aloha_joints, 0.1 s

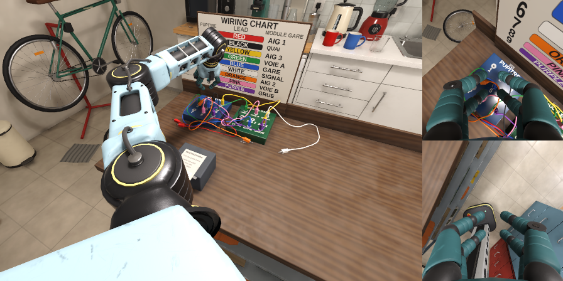R joints 116 72 -100 119 -76 99 -29, 397 -284 195, 0 0 -100, -23 -97 0, 25, tips 19 -20 131, 19 20 131, -19 20 131, -19 -20 131. L joints 96 93 -91 69 -118 78 -30, 368 772 152, 8 50 -86, 99 -14 1, 15, tips 18 16 131, 19 -16 131, -19 -16 131, -19 16 131. Torso joints 679. Base. Head 66 44. Camera 86 77 534, 29 66 -69, 92 -40 0
[1.682, 1.625, -1.590, 1.210, -2.063, 1.367, -0.527, 0.14, 0.018, 0.016, 0.131, 0.019, -0.016, 0.131, -0.019, -0.016, 0.131, -0.019, 0.016, 0.131, 2.021, 1.257, -1.741, 2.081, -1.325, 1.726, -0.509, 0.22, 0.019, -0.020, 0.131, 0.019, 0.020, 0.131, -0.019, 0.020, 0.131, -0.019, -0.020, 0.131, 0.679, 0.000, 0.000, 0.000, 1.156, 0.760]

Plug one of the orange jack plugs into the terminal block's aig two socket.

[1.648, 1.501, -1.604, 1.047, -2.034, 1.390, -0.440, 0.14, 0.018, 0.016, 0.131, 0.019, -0.017, 0.131, -0.019, -0.016, 0.131, -0.019, 0.016, 0.132, 2.022, 1.259, -1.741, 2.084, -1.324, 1.728, -0.508, 0.22, 0.019, -0.021, 0.131, 0.019, 0.021, 0.130, -0.019, 0.021, 0.131, -0.019, -0.021, 0.131, 0.679, 0.000, 0.000, 0.000, 1.154, 0.760]
